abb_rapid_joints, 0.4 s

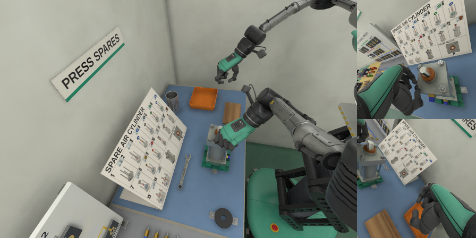R joints 112 69 -123 115 75 -40 28, 481 -227 230, -1 1 -100, 90 43 0, 8, tips 17 30 106, 18 64 108, 6 44 74, -10 40 66, -21 39 60. L joints 103 27 -119 114 56 -83 125, 444 78 183, 1 -1 -100, -86 -50 0, 7, tips 17 -31 106, 18 -63 108, 6 -43 73, -10 -40 61, -21 -38 57. Torso joints 358. Base. Camera 475 452 729, 25 -63 -74, -96 -26 -10
T_ROB_R: MoveAbsJ [112.5,68.8,-122.8,114.9,74.8,-40.4,28.0], vmax, fine, tool0;
T_ROB_R: g_MoveTo 8.3;
T_ROB_R: Set_thumb [17.1,30.4,106.3];
T_ROB_R: Set_index [17.6,63.6,107.7];
T_ROB_R: Set_middle [6.5,43.8,73.9];
T_ROB_R: Set_ring [-9.7,40.5,66.2];
T_ROB_R: Set_little [-21.5,39.1,59.5];
T_ROB_L: MoveAbsJ [103.1,27.3,-118.8,114.5,56.1,-83.0,124.9], vmax, fine, tool0;
T_ROB_L: g_MoveTo 7.2;
T_ROB_L: Set_thumb [17.0,-31.0,105.9];
T_ROB_L: Set_index [18.4,-63.3,108.2];
T_ROB_L: Set_middle [6.5,-43.3,73.0];
T_ROB_L: Set_ring [-9.6,-40.4,61.5];
T_ROB_L: Set_little [-21.2,-38.3,56.6];
Set_torso [357.9];
Set_base [0.0,0.0,0.0];

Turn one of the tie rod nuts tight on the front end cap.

T_ROB_R: MoveAbsJ [112.1,68.7,-123.0,114.8,74.5,-40.1,28.1], vmax, fine, tool0;
T_ROB_R: g_MoveTo 8.1;
T_ROB_R: Set_thumb [17.3,30.5,106.3];
T_ROB_R: Set_index [17.5,63.5,107.5];
T_ROB_R: Set_middle [6.4,43.1,73.4];
T_ROB_R: Set_ring [-9.7,40.4,65.9];
T_ROB_R: Set_little [-21.1,39.2,59.0];
T_ROB_L: MoveAbsJ [95.7,16.6,-111.3,96.5,74.3,-102.5,153.2], vmax, fine, tool0;
T_ROB_L: g_MoveTo 7.3;
T_ROB_L: Set_thumb [17.6,-31.4,106.5];
T_ROB_L: Set_index [17.5,-61.8,107.7];
T_ROB_L: Set_middle [6.5,-43.3,73.3];
T_ROB_L: Set_ring [-9.5,-40.3,65.3];
T_ROB_L: Set_little [-21.3,-39.1,59.1];
Set_torso [360.2];
Set_base [0.0,-0.1,0.0];
